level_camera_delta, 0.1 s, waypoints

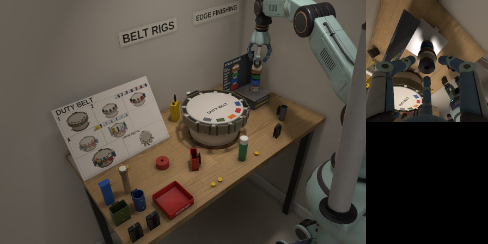R 343 588 1299, -1 100 0, 70 1 -72, 55, tips 0 -36 147, 31 18 147, -31 18 147. Camera 832, -3 59 81, 100 4 0

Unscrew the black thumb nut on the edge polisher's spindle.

R500508500500499500500t500500500i500500500m500500500
